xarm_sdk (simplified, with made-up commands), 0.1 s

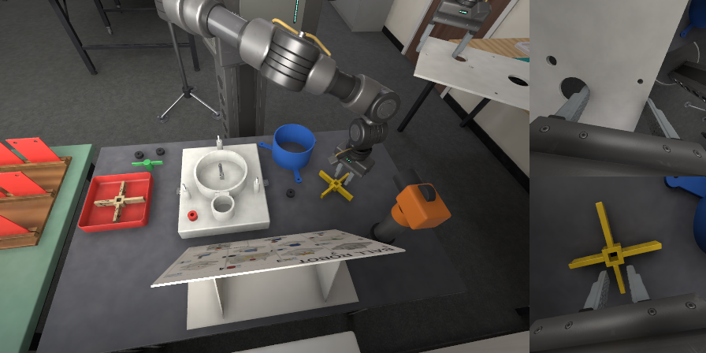R 551 67 31, 0 0 -100, -97 -23 0, 30. L 441 371 336, -1 0 -100, -81 -59 0, 82. Base. Camera 830 -401 667, -50 30 -81, 45 89 5
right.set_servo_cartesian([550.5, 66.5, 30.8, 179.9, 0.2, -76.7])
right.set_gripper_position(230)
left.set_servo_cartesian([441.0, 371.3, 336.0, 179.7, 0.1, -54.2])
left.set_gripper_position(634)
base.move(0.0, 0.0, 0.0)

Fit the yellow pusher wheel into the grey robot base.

right.set_servo_cartesian([549.7, 66.4, 20.3, 180.0, 0.2, -76.6])
left.set_servo_cartesian([441.0, 371.2, 337.6, 180.5, -0.1, -54.2])
left.set_gripper_position(557)
